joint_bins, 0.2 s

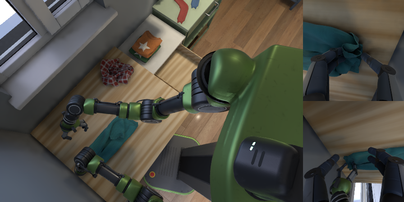R joints -8 21 80 42 -71 136, 625 -39 888, -3 25 -97, -61 -77 -18, 69, tips 0 -44 146, 12 43 146, -12 43 147. L joints -20 11 80 -35 -87 -97, 532 110 780, -4 -8 -100, 46 89 -9, 36, tips 0 27 146, 12 -26 146, -12 -26 147. Torso joints 658. Base. Camera 235 4 1918, 3 -28 -96, -98 -20 3

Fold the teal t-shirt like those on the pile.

128 128 128 128 128 128 141 128 128 128 128 128 128 128 128 128 128 128 126 128 129 129 73 128 128 128 128 128 128 128 128 128 128 128 128 128
